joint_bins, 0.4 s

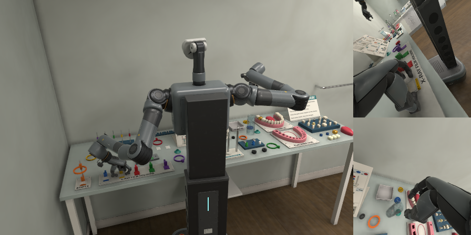R joints -41 76 48 140 65 -75 49, 419 -430 1182, 0 1 -100, 95 -32 0, 17, tips 17 23 124, 26 69 125, 6 44 75, -13 40 67. L joints -53 21 38 117 84 -97 -111, 85 457 864, 3 -2 -100, -24 97 -3, 24, tips 17 -19 107, 26 -74 109, 6 -44 65, -13 -41 58. Torso joints 767. Base. Camera -1190 233 1754, 91 -8 -40, -11 -99 -4

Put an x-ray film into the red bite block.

128 129 128 128 128 128 128 44 128 128 128 128 128 128 128 128 128 128 128 128 127 128 130 130 129 127 129 64 128 128 128 128 128 128 128 129 134 128 129 133 128 128 128 128
